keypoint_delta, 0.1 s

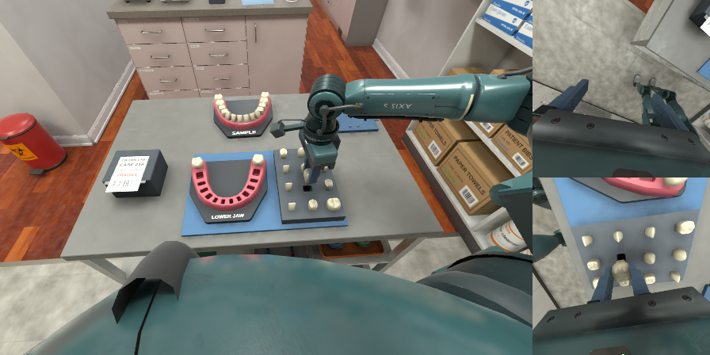R 107 452 371, 0 100 0, -17 0 98, 28. L -530 254 92, 0 100 0, 94 0 34, 110. Base. Head -20 52. Camera 1407, 0 79 62, 100 0 0

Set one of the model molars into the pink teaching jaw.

R492482503499500528503500472 L500500500 B500500500
